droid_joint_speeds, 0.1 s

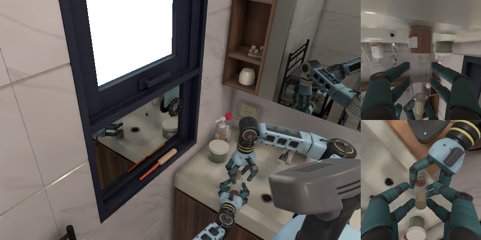R joints 69 81 -59 119 -88 101 161, 393 -349 155, 0 -1 -100, 55 83 -1, 44, tips 18 -30 131, 19 30 131, -19 16 129, -19 -17 129. L joints 57 -14 -99 68 -38 -20 11, 406 -356 83, 37 -92 -14, 93 38 0, 37, tips 19 25 130, 19 -27 131, -19 -27 131, -19 25 130. Torso joints 684. Camera 21 418 956, 55 -62 -56, -73 -68 3

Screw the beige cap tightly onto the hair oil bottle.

[0.00, 0.00, 0.00, 0.00, 0.00, 0.00, 0.00, 0.56, 0.000, -0.025, 0.000, 0.000, 0.025, 0.000, 0.000, 0.019, 0.002, 0.000, -0.019, 0.001, 0.00, 0.00, 0.00, 0.00, 0.00, 0.00, 0.00, 0.64, 0.000, 0.021, 0.007, 0.000, -0.030, 0.001, 0.000, -0.016, 0.000, 0.000, 0.030, 0.001, 0.000]
